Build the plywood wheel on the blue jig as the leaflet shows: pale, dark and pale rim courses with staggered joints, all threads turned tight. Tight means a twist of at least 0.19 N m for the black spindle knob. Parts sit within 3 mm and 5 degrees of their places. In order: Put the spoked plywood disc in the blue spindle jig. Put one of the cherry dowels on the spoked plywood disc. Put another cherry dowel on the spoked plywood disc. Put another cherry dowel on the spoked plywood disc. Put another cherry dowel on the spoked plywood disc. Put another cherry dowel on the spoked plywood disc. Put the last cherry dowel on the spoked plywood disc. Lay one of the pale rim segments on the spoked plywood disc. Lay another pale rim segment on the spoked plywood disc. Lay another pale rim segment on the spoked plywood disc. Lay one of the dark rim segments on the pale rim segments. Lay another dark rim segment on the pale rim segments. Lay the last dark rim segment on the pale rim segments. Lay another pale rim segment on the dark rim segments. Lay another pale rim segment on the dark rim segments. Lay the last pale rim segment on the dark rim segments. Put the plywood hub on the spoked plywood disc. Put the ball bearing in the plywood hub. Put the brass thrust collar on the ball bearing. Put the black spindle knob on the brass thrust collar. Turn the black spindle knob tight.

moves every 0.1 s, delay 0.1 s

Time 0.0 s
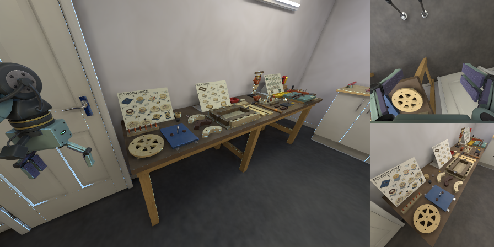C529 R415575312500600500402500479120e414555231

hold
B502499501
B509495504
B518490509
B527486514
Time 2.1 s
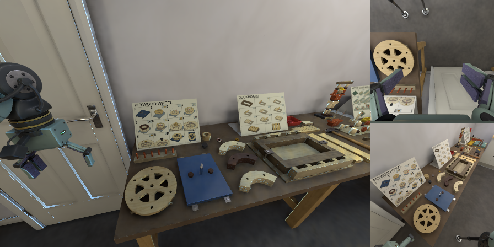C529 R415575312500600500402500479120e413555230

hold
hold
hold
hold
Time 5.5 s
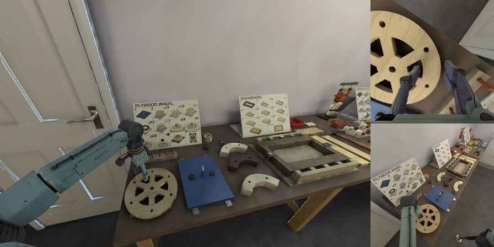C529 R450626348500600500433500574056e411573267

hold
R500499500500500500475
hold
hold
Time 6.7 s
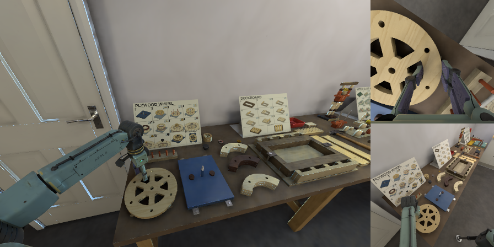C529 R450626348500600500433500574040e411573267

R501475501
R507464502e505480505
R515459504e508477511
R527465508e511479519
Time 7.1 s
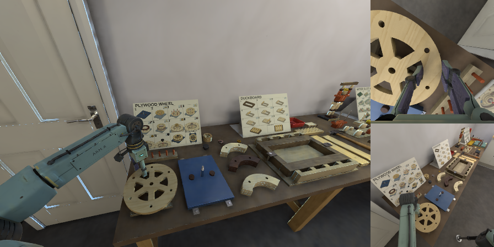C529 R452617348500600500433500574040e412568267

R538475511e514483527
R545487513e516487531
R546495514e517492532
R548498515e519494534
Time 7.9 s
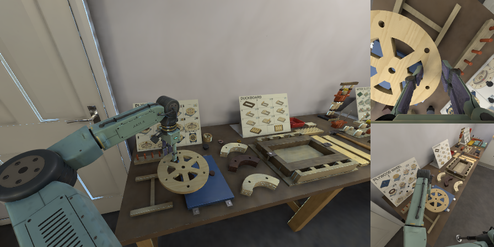C529 R487606359499600500433500574040e428558293

R541500512e524499527
R532502509e520500521
R519504506e512501512
R509503503
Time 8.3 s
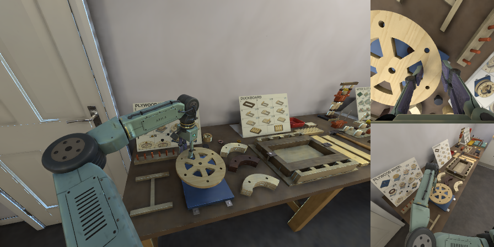C529 R505606364499600500433499574040e438556304

hold
R500499500499500499500
hold
hold
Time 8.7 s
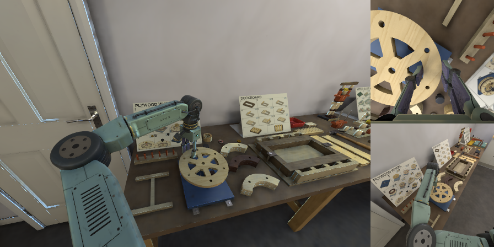C529 R507607365500600500433500574040e439557306

R500506499
R500512498
R499515499499500499500
R500515500
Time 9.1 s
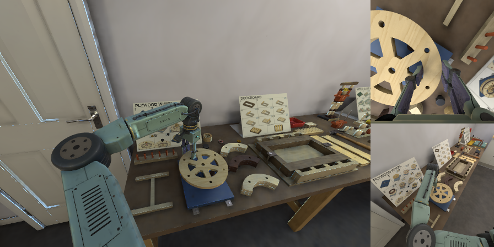C529 R507610365500600500433500574040e439558306

R500515500
R500517499e498504500
R500519499e498507501
R500519500e499508502
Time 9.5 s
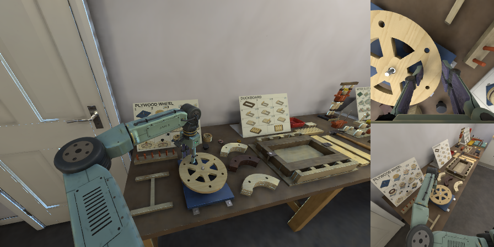C529 R507619365500600500433500574040e438562307

R500517500e499509502
R500514500
R500508500
hold
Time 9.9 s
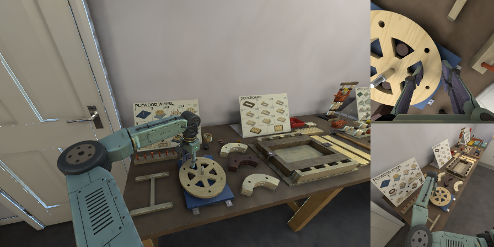C529 R507625365500600500433500574040e437565307

hold
R500501499500500500514
hold
hold
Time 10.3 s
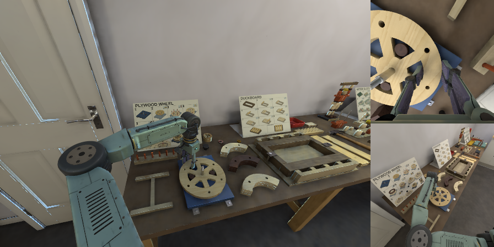C529 R507626365500600500433500574042e437565307

hold
hold
hold
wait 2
R499485501500499500467
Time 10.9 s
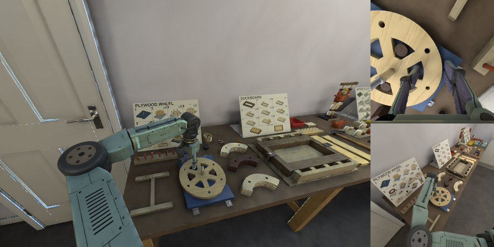C529 R507626364500600500433500574055e437565307

R497468503500498500500
R491459510500496500500e504479496
R482460518500494500500
R472472528500493500500
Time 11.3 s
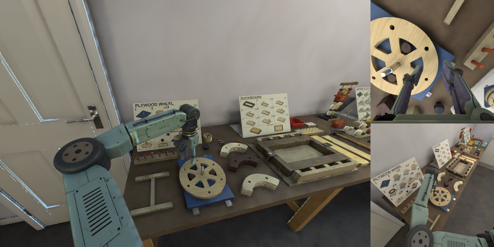C529 R505615366500600500431500572044e438560306

R466488534500492500500
R464501537500493501500e505503506
R467509533501494501500e505505507
R479515521e501508504
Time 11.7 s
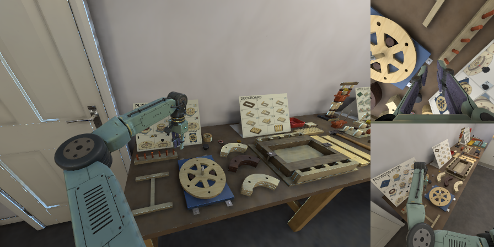C529 R492608380500600499423501564022e440559307

R489518510501498500500
R497512503
R500505501
R500501500500500501500
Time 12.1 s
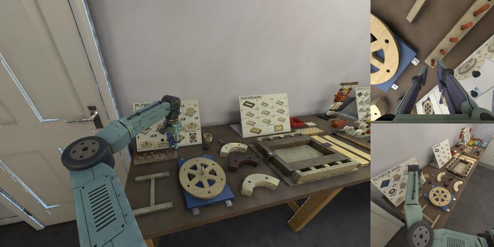C529 R486613386501600500421501561022e440562308

hold
hold
R500511501
R500522502
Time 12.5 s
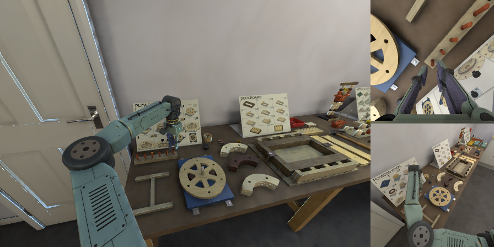C529 R486614386500600500421500561022e440563309

R500524501
R500517501
R500509500
hold
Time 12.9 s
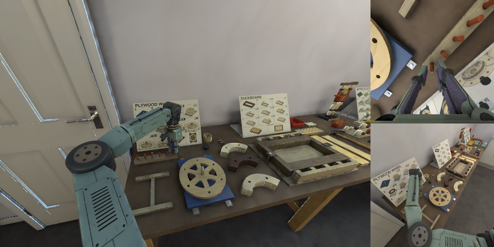C529 R486622386500600500421500561022e439567309

R500500500
R500500500500500500485e500497499
Re500497499
hold
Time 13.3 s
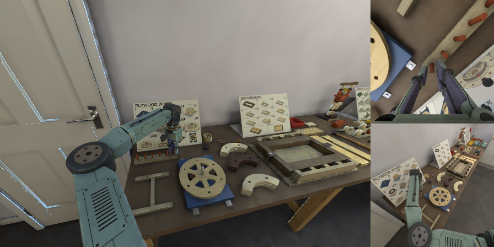C529 R486623386500600500421500561021e439567309

hold
hold
hold
R500500500500500500497
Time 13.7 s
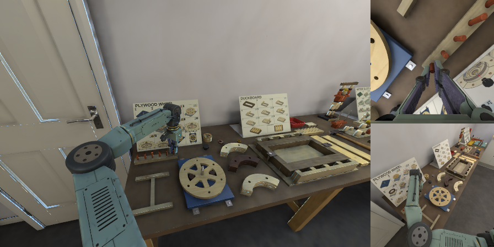C529 R486623386500600500421500561009e439567309

hold
hold
hold
hold
R500488500
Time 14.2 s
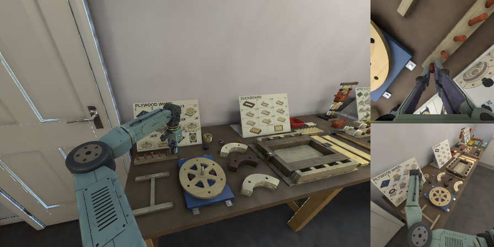C529 R486623386500600500421500561009e439567309

R501476500
R504464497e505482498
R508459494e506478497
R518461486e506479497
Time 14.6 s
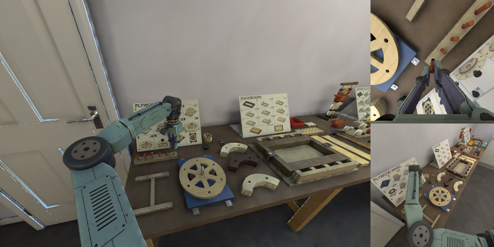C529 R487609385500600500421500561009e441560308

R529470479e505482496
R537482474e505486497
R540492470e504491499
R541498469e505493501
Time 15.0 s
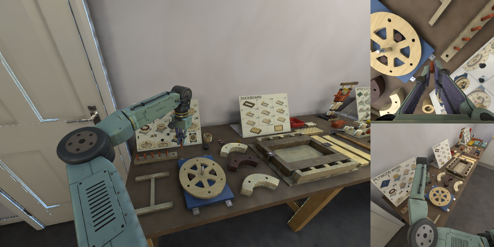C529 R500600376500600500421499561009e442554307

R542500469e507493502
R543500468e510493504
R542500469e512493506
R542500469e513502511
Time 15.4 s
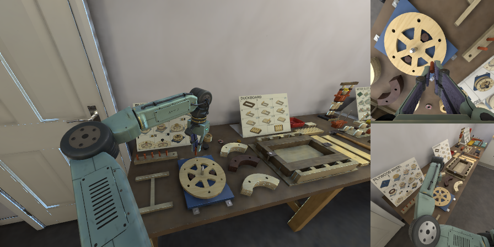C529 R518600362499600500421499561009e446551308

R541501470e514509515
R542504469
R539509471
R532520476
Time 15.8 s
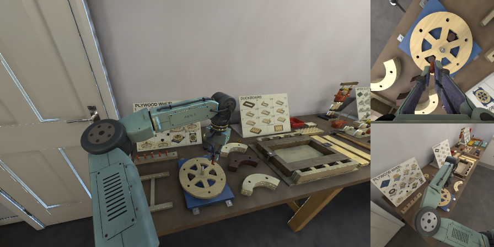C529 R536601349499600500421499561009e452552313

R523530483
R512529492e503509506
R505522496
R501511499
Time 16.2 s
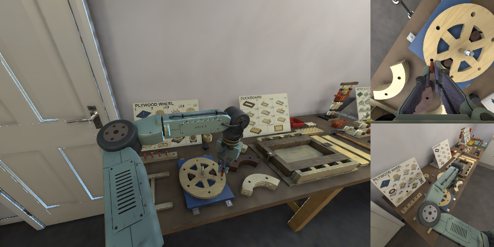C529 R544612343500600500421500561009e457555318

R500504500
hold
hold
R499503500
R499507501
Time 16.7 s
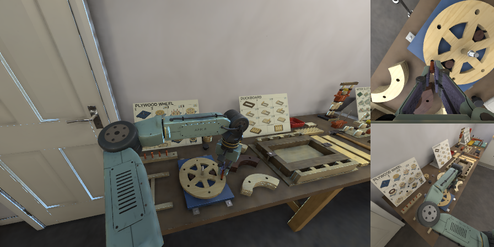C529 R544614343500600500421500561009e457556318

R500509501
R500509500
R500509500
R500509500
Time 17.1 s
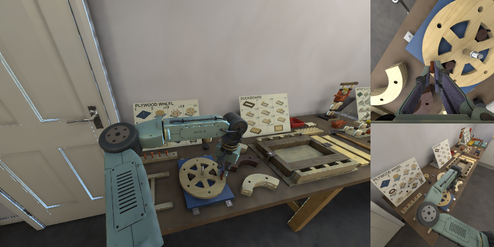C529 R544617343500600500421500561009e457558319

R500505500
hold
hold
R500501500500500500513
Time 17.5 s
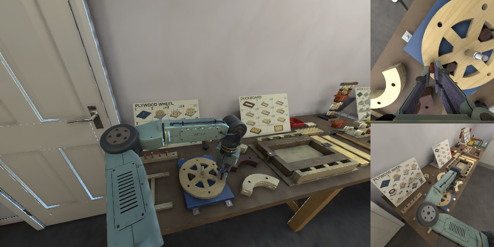C529 R544620343500600500421500561009e457559319

hold
hold
hold
hold
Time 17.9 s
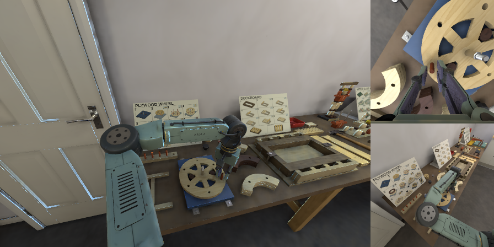C529 R544620343500600500421500561022e457559319

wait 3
R499486500
R497473502e499486494
R484470510
R470475519
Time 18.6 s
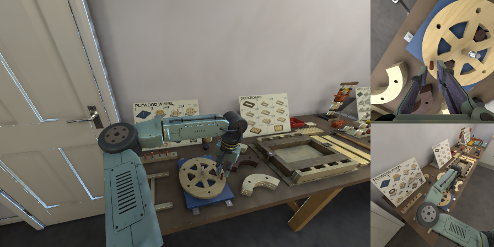C529 R544614343500600500421500561022e457556318

R459485525
R456494526e476504486
R454499528e477506486
R454500528e480506487
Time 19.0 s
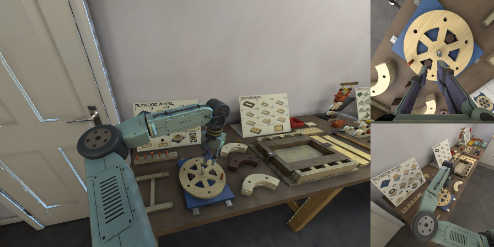C529 R528607353500600500421500561022e447556312

R453501529e482507488
R453500529e485506489
R455500528e488506491
R454500528e490505493
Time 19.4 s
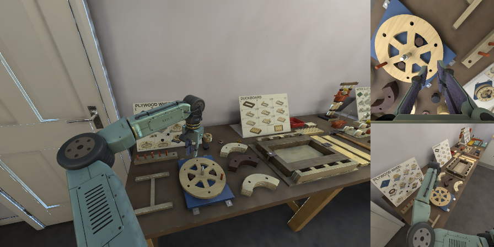C529 R508607365500600500421501561022e440559307

R454501528e492506495
R454502528e495505497
R456505527e497505499
R461509525e498507500
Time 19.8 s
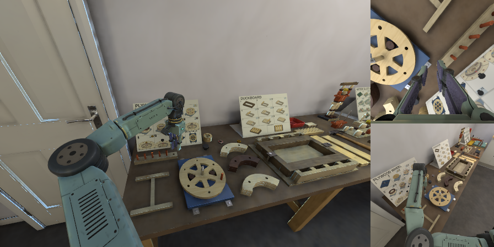C529 R488607377500600499421501561022e436562305

R475515516e498509501
R490517507e497509500
R498511503e498506500
R500504501e499501499
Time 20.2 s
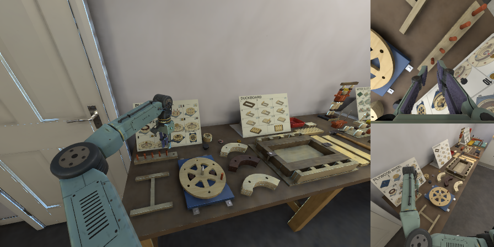C529 R476612384500600499421501561022e435565305

hold
hold
R501511499
R500522499
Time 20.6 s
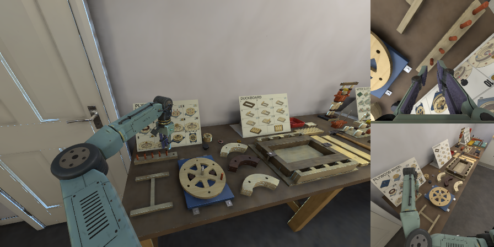C529 R476614385500600500421500561022e435567305

R500523499
R500517499
R500509499
hold
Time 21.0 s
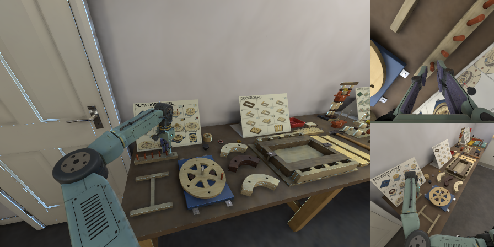C529 R476622384500600500421500561022e434570305

hold
R500500500500500500485
hold
hold
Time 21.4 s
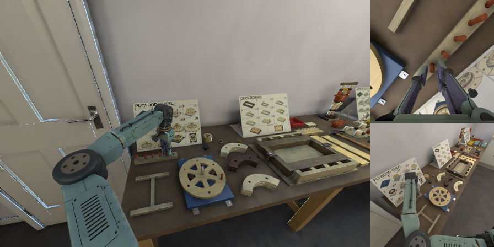C529 R476623384500600500421500561017e434571305

hold
hold
hold
R500500500500500500497
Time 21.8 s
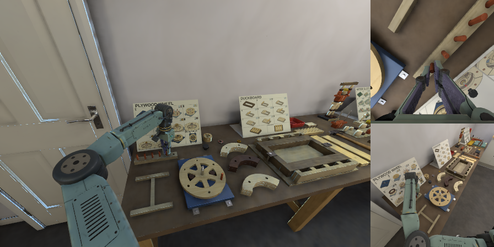C529 R476623384500600500421500561009e434571305

hold
hold
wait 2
R500488500
R501475500e504485500
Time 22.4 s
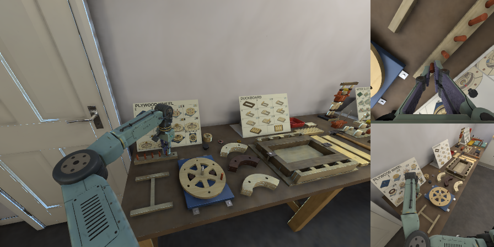C529 R476623384500600500421500561009e434570305

R503462497e505477498
R508457491
R517461481
R526471472
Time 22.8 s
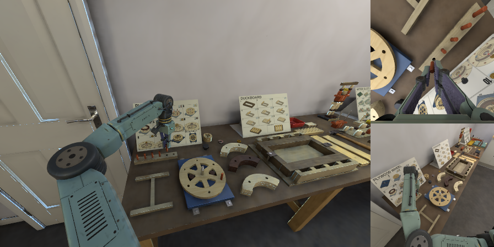C529 R478608383500600500421500561009e435563304

R532483465e496487490
R535493461e496489490
R536499460e497491492
R537500460
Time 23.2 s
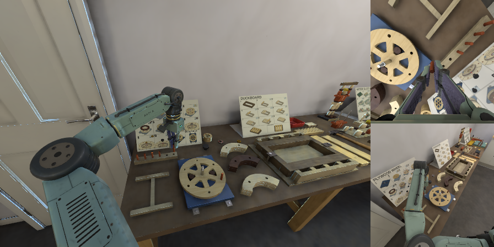C529 R492600366499600501421499561009e433556299

R538500460
R537501460
R536501461e505491501
R536501461e508489502
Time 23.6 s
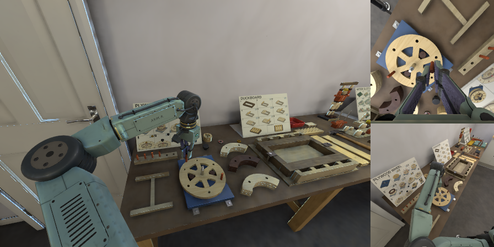C529 R506600351499600501421499561009e434554299

R537503460e510491505
R535508462e511497510
R530519468e509514518
R523530475e507523519
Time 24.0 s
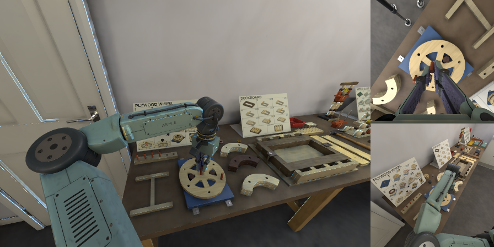C529 R521601335499600501421499561009e438550301

R513531487
R505524495
R501512499
hold
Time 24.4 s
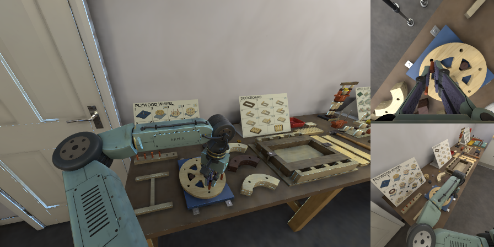C529 R527613328499600500421500561009e440558307

R500500500
hold
R500501500
R500504500
R500507499
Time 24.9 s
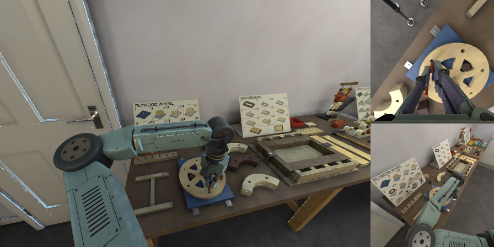C529 R527614328500600500421500561009e440558307

R500508500
R500508500
R500509500
R500511500
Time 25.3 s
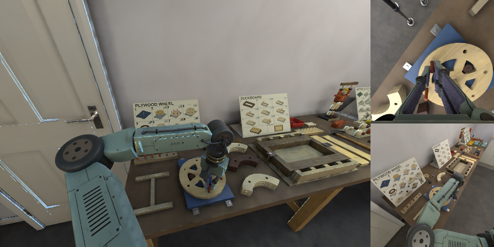C529 R528617328500600500421500561009e440560307

R500506500
hold
hold
R500502500500500500513
